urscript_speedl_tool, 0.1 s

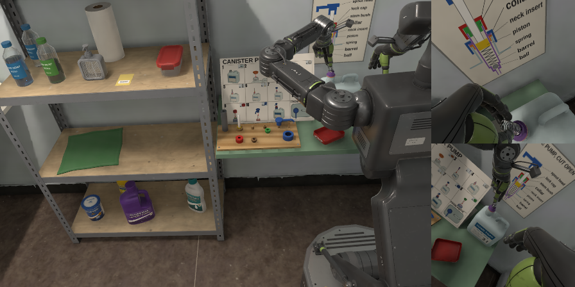R 514 663 1096, 0 100 0, -4 0 100, 96, tips 15 -12 123, 21 106 124, 4 106 125, -13 107 122, -28 104 102. L 430 767 1391, 24 96 -16, -6 -15 -99, 12, tips 14 -33 124, 23 -59 125, 6 -61 125, -11 -42 56, -22 -42 51. Base. Camera 1742, -6 65 76, 100 9 0

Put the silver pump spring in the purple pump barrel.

speedl(in_tool([0.000, 0.000, 0.000, 0.00, 0.00, 0.00]), a=5) # right
rq_move(0) # right
set_thumb([0.000, 0.000, 0.000]) # right
set_index([0.000, 0.000, 0.000]) # right
set_middle([0.000, 0.000, 0.000]) # right
set_ring([0.000, 0.000, 0.000]) # right
set_little([0.000, 0.000, 0.000]) # right
speedl(in_tool([0.006, 0.003, 0.015, 0.16, -0.19, 0.01]), a=5) # left
rq_move(255) # left
set_thumb([0.000, 0.000, 0.000]) # left
set_index([0.000, 0.000, 0.000]) # left
set_middle([0.000, 0.000, 0.000]) # left
set_ring([0.000, 0.000, 0.000]) # left
set_little([0.000, 0.000, 0.000]) # left
set_base([0.000, 0.000, 0.00])
